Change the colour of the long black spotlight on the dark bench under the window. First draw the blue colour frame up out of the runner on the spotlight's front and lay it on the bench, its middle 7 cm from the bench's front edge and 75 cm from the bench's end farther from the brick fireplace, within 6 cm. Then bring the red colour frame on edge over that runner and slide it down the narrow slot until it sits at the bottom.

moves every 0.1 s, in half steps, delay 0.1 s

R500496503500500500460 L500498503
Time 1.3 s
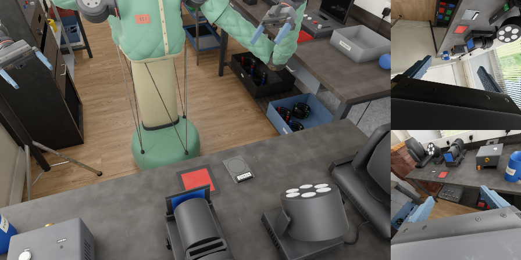C546 R366624435571541442434509426110e258561565 L557615470445552435551459424110e605692571

R504500498498498499460
R512504492497494495460
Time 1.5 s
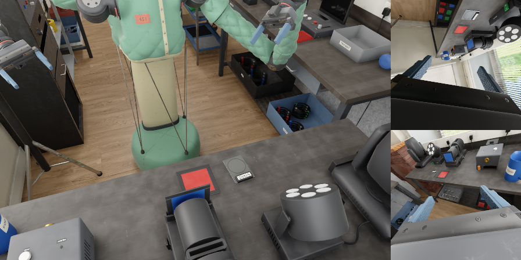C546 R366624435571540442434509425107e258562564 L557615470445552435551459424110e605692571

R525514479495486488460
R539522465491480482460
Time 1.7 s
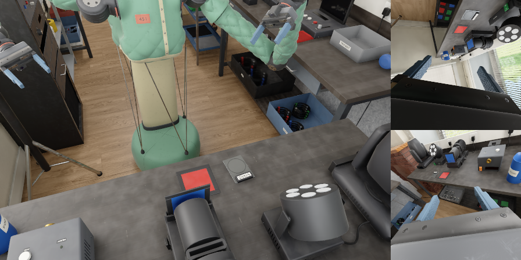C546 R369625432575536445438510422066e255570560 L558615471445552435551459424110e605692571

R555530452490474481468
R569532445487470484500 L500498503
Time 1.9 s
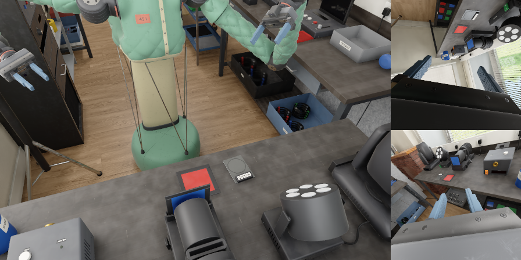C546 R374629427582529451446511416034e251586550 L557615470445552435551459424110e605692571

R580528444488468490500
R490500502500502500500 L495496503
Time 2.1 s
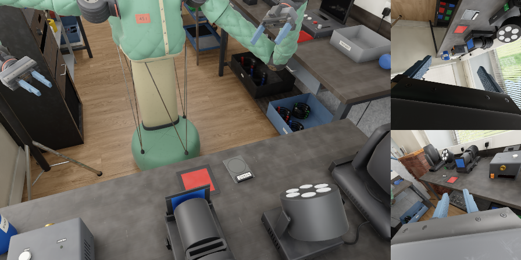C546 R376630426584528453448511415034e251589548 L558615470445552435551459424110e605692571

R491496498 L495490503
R494496501 L497494503
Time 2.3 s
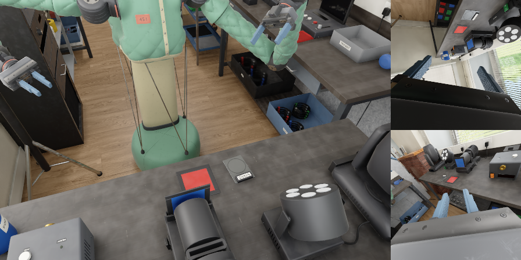C546 R375630425584527452448511415034e251589547 L558615470445552435551459424110e606692571

R495498503500500500500
hold
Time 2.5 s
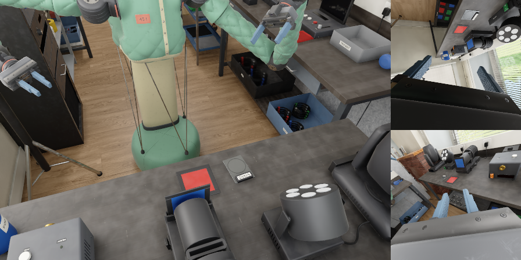C546 R375630425584527452448511415034e251589547 L558615470445552435551459424110e606692571

R499498502
Re503492487
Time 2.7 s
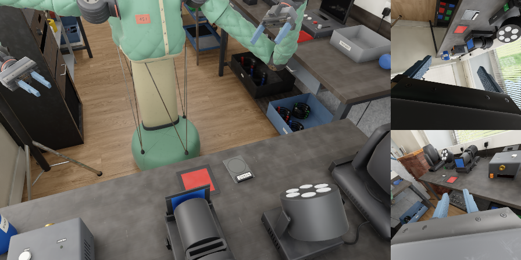C546 R375630425584528452448511415034e251589547 L557615470445552435551459424110e606692571

Re504486485
Re505480488
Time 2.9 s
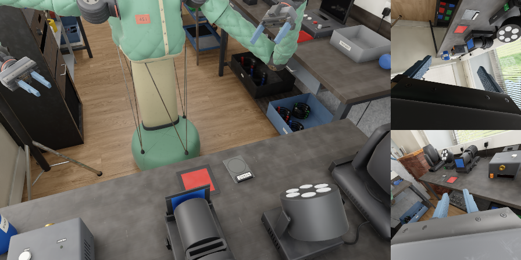C546 R375630425584527452448511415034e251588547 L557614470445552435551459424110e606692571

hold
L503500503
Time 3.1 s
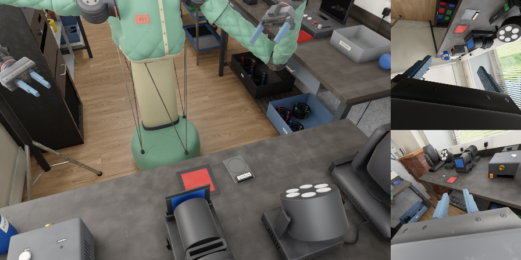C546 R374630425584527452448511415034e251586547 L557614470445552435551459424110e606692571

R502496504
hold
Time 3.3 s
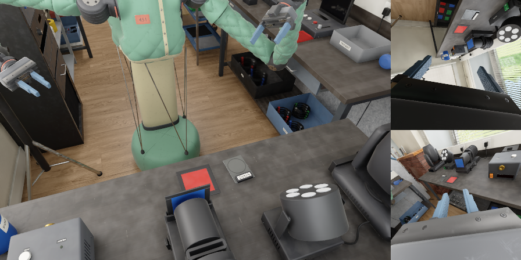C546 R375630425584527452448511415034e251585547 L557614470445552435551459424110e606692571

L500498503500500500460
R498494506502502501500 L495500496497504497460
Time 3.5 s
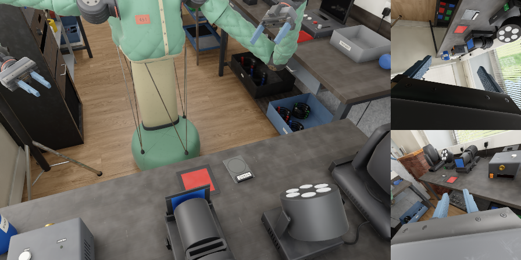C546 R375630425584527452448511415034e251585547 L557614470445552435551459424110e606692571

R495492512502504504500 L490504487492508494460
R488488521502508507500 L485508472486514489460
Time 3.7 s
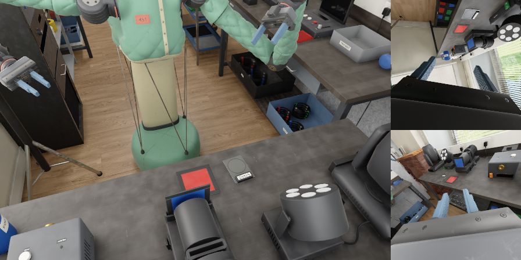C546 R374629426583528452447512416034e252585547 L556615469444552435549457424080e606692570

R480482527504510508500 L478512461482518485464
R476480532505512509500 L471514453477522481500
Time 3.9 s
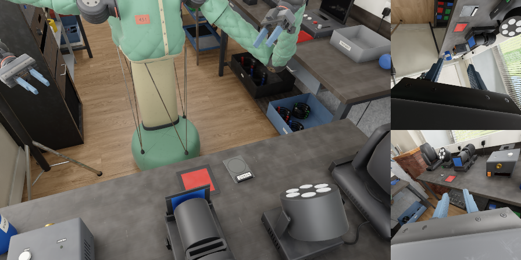C546 R372628428580532449443511418034e253577553 L553616464443551436540449424036e603693566

R477482531505512509500 L470514452475522480500
R482486524503510505500 L471514450477524481500
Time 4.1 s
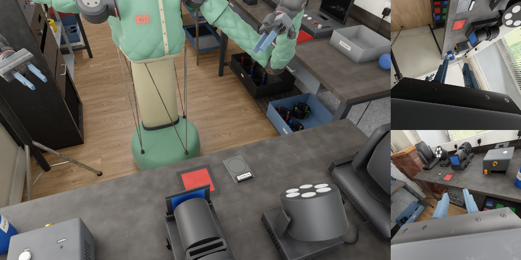C546 R369626431576536446439510421034e255569558 L550618459441549436530439426034e601694562

R489490514502506504500 L471514453478524479500e476508454
R494494508 L468514450478524479500
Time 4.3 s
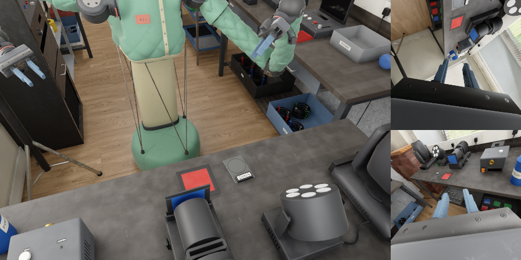C546 R368625433574537444437510423034e256566561 L547620453439549438518432429034e599695558

L471512453478524479500
L473514454480524481500
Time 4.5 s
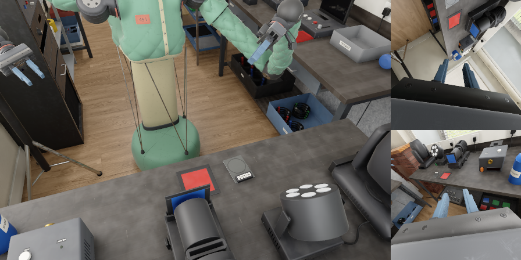C546 R368625433574538444437510423034e257566561 L544622448437549439507426433034e597695554

L472512456479526478500
L472512459479526478500
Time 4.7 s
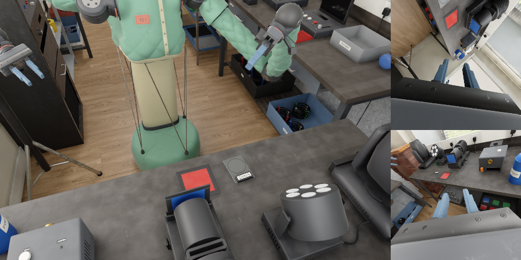C546 R367625433574538444437510423034e257566561 L540623442435549442494421439034e595695549

L475512458481526479500
L473514457481526479500
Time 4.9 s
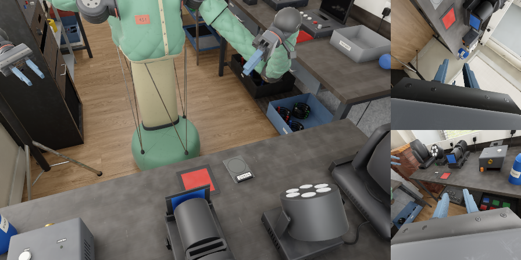C546 R368625433574538444437510423034e257566561 L538624439434550444485418444034e595694548

L473512457481526479500
L475512458481526479500
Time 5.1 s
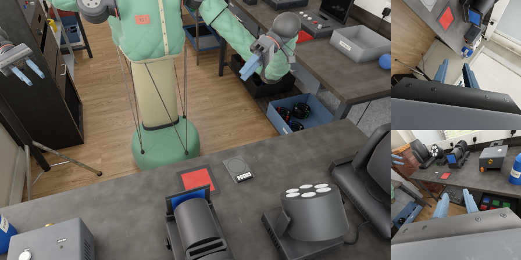C546 R368625433574538444437510423034e257566561 L535626434433552447474416452034e593693543

L473512460483528480500
L474512463483526480500
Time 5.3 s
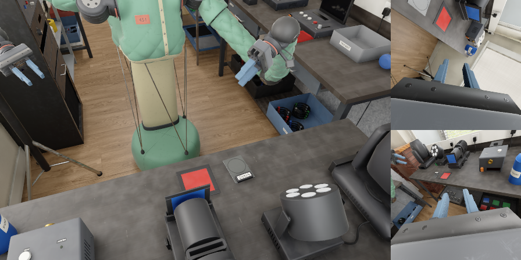C546 R368625433574538444437510423034e257566561 L532628429432553450463416461034e592692539

L477510462483526480500
L475510461483528480500e476486454
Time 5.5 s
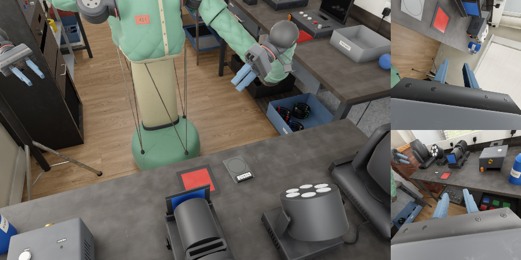C546 R368625433574538444437510423034e257565561 L529629425431555453453417470034e590690535

L475512461483528480500
L475512461483528480500
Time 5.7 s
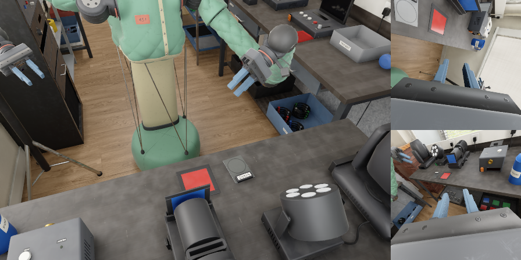C546 R368625433574538444437510423034e257565562 L526631420430558457445419481034e588689530

L475512464483528480500
L477510465483528480500
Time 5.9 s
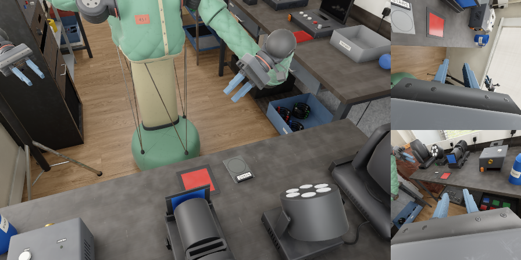C546 R368625433574538444437510423034e256565561 L523632416430560461437422492034e586687526

L477510465483528480500
L475510464484528482500
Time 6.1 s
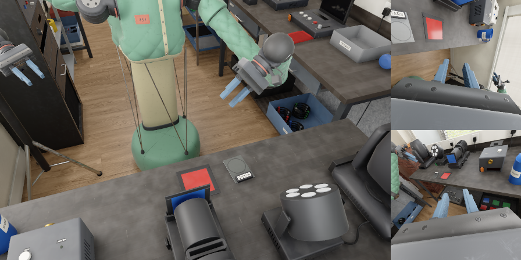C546 R368625433574538444437510423034e257565562 L520634411431563465431428507034e584683520

L475510464484528482500
L478510464483530480500
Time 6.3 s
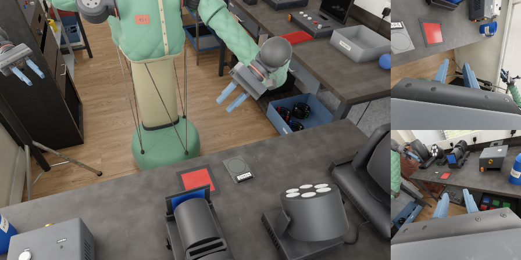C546 R368625433574538444437510423034e257565562 L517636407432566469427434518034e582680516

L477510465483530480500
L478510467484528482500
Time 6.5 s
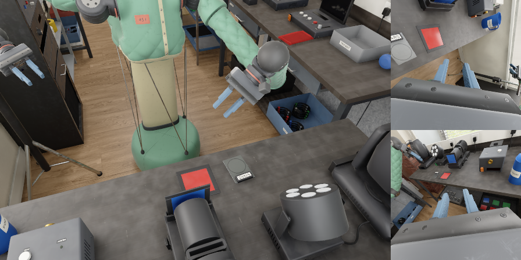C546 R368625433574538444437510423034e257565562 L515637403433569472426441531034e580678512

L478508467483530483500
L478508467483530483500
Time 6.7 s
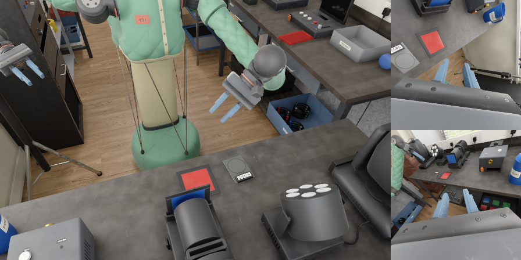C546 R368625433574538444437510423034e257565562 L512638399435572475426448542034e578675508

L478508467483530483500
L478510467483530483500
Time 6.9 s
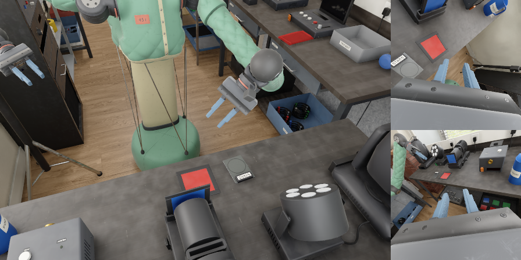C546 R368625433574538444437510423034e257565562 L510640395437574478428455554034e576672505

L478508467483530483500
L478508467483530483500
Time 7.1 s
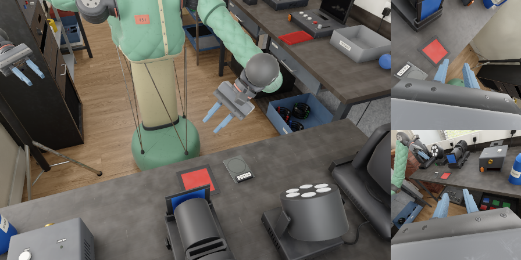C546 R368625433574538444437510423034e257565562 L507641391439577480433463564034e574669501

L478508467483530483500
L477508468483530483500
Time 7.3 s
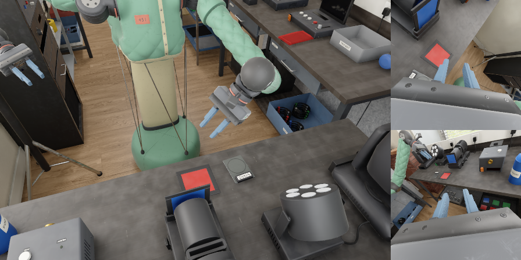C546 R368625433574538444437510423034e257565562 L505642387442580482438471573034e571666498

L479508469483530483500
L479508469482530485500
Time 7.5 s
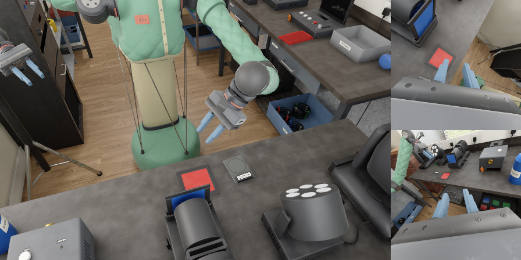C546 R368625433574538444437510423034e257565562 L502643383445582484446480582034e569663494

L480506468482530485500
L480506471483530486500
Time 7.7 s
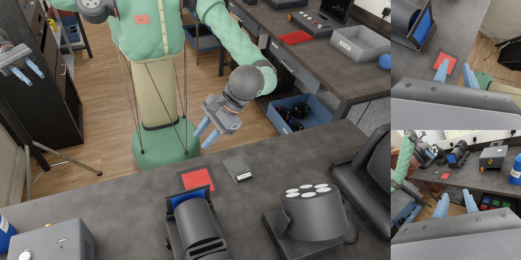C546 R368625433574538444437510423034e257565562 L500645379448584484454488588034e567660492

L480504471483528486500
L487506479488520490500
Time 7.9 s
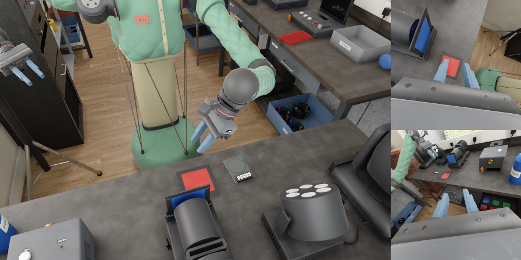C546 R368625433574538444437510423034e257565562 L497646376451586485464496593034e564657489

L492500488492514494500
hold
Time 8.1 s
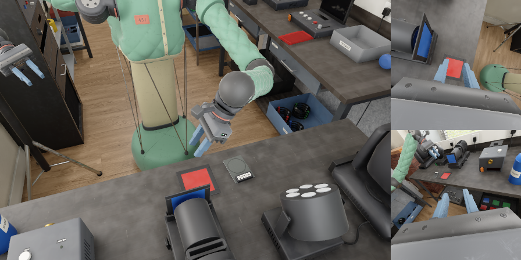C546 R368625433574538444437510423034e257565562 L497646374452586485469499595034e563656488

L499496502498502499500
hold
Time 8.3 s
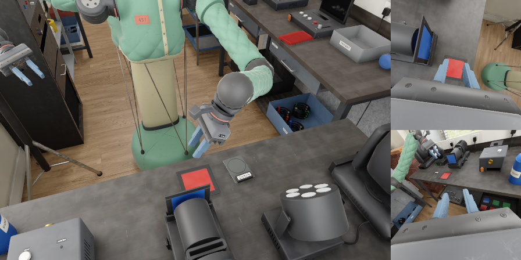C546 R368625433574538444437510423034e257565562 L496646374452587485470500595034e563656488

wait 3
R502494507 L503496505
L503494505
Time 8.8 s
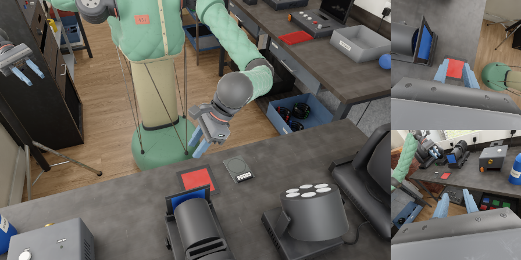C546 R368625433574538444437510423034e257565562 L496646374452587485470500595034e563656488

L503494505
hold
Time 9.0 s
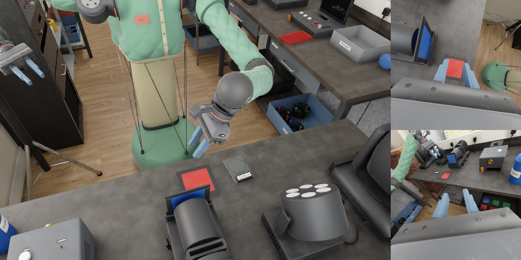C546 R368625433574538444437510423034e257565562 L496646374452587485470500595034e563655488

hold
L505498488
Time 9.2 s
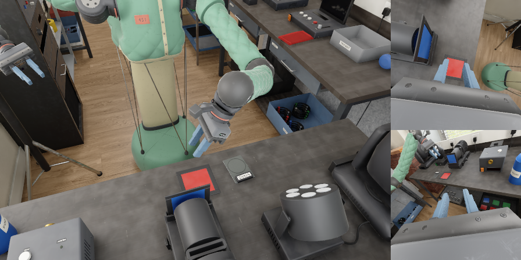C546 R368625433574538444437510423034e257565562 L497646374452587485470500595034e563655488

L510498472
L519496446
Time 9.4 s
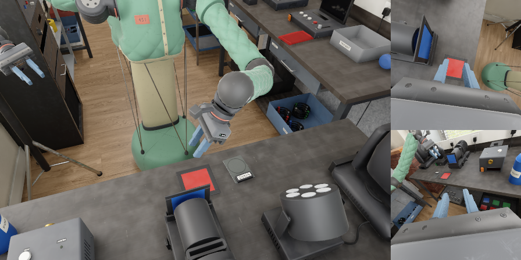C546 R368625433574538444437510423034e257565562 L497646372452587485470500595034e562654486

L527498424
L528504416
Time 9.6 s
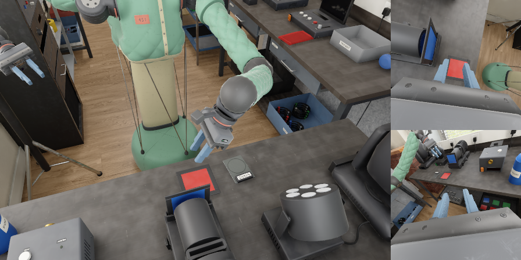C546 R368625433574538444437510423034e257565562 L499646365452587485470499595034e558649483

L527510421
L520520441
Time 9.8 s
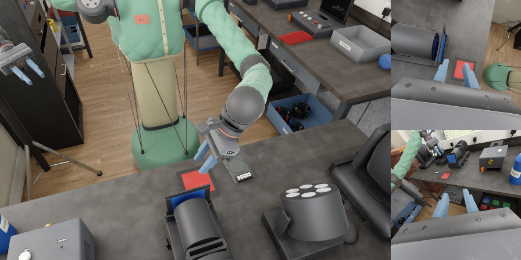C546 R368625433574538444437510423034e257565562 L501647358452587486470499595034e555646481

L515528466
L510534485
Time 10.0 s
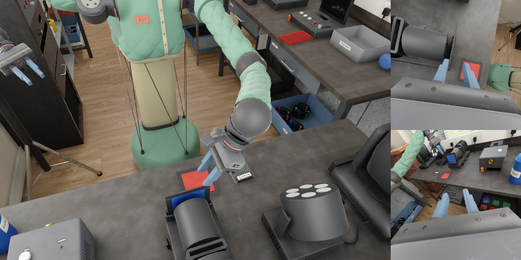C546 R368625433574538444437510423034e257565562 L503650350452587486470499595034e550642477

L505532497
L502526501
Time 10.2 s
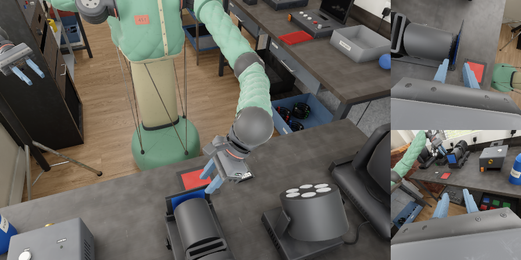C546 R368625433574538444437510423034e257565563 L504653349452587486470499595034e549643477

L500516503
hold
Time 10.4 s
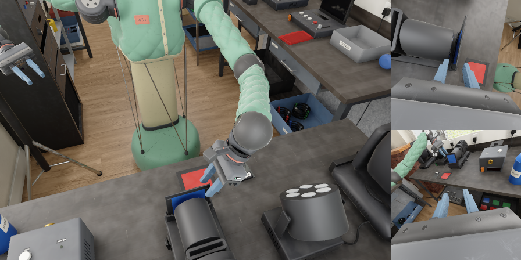C546 R368625433574538444437510423034e257565563 L504656349452587485470500595034e549645477

hold
hold
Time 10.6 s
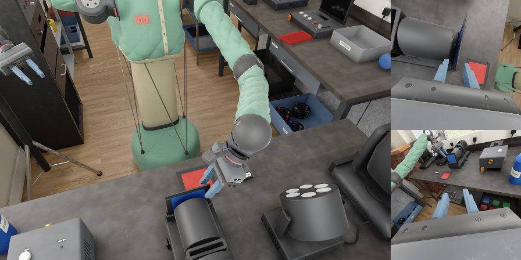C546 R368625433574538444437510423034e257565563 L504657349452587485470500595034e549645478

L502496504500500500466
hold
hold
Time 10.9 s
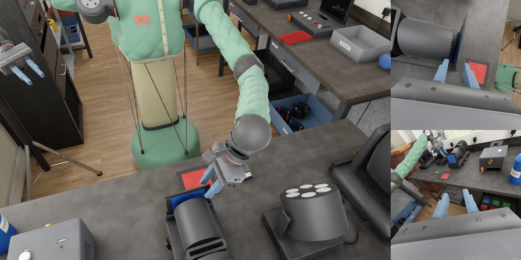C546 R368625433574538444437510423034e257565563 L504657349452587485470500595034e549645478

hold
hold
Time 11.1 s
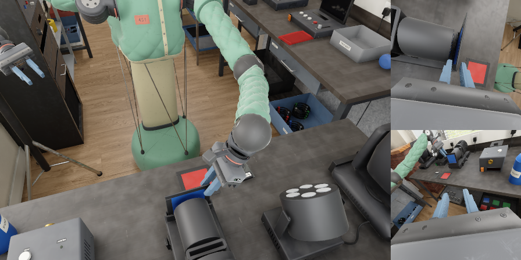C546 R368625433574538444437510423034e257565563 L504657349452587485470500595009e549645478

hold
L500494503
L500488503
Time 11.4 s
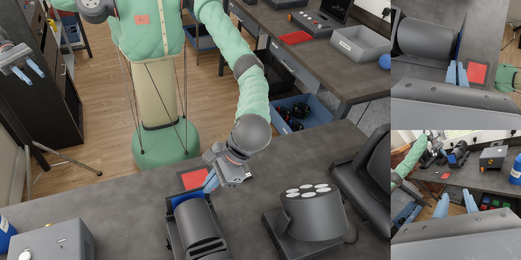C546 R368625433574538444437510423034e257565563 L504657349452587485470500595003e549645478

L502476504
L502464504
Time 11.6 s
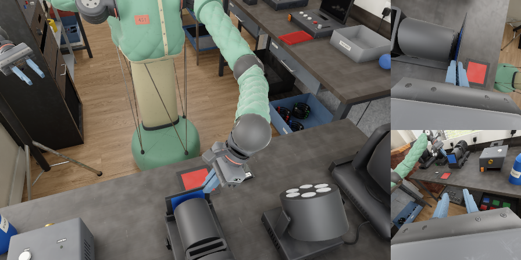C546 R368625433574538444437510423034e257565563 L504656349453587485470500595003e549644477

L502456504
L500452503
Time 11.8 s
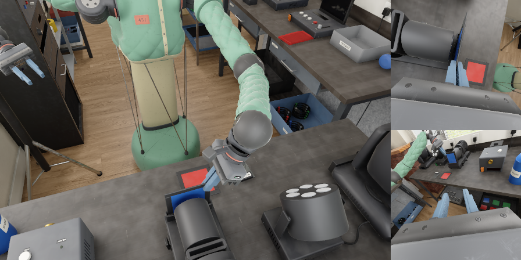C546 R368625433574538444437510423034e257565563 L504652349452587485470500595003e549642477

L500458503
L502470504
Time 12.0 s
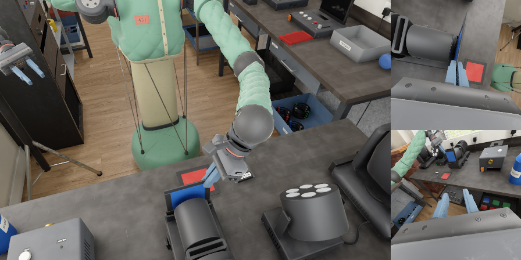C546 R368625433574538444437510423034e257565563 L504648349453587485470500595003e548639476

L502484504
L502490504
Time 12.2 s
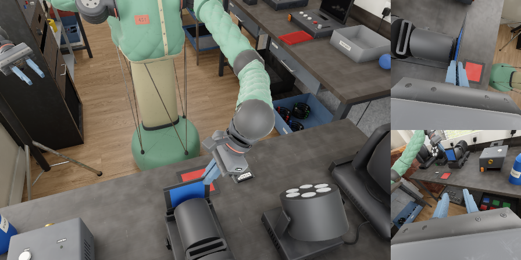C546 R368625433574537444437510423034e257565563 L504646349453587485470500595003e549639476

hold
hold
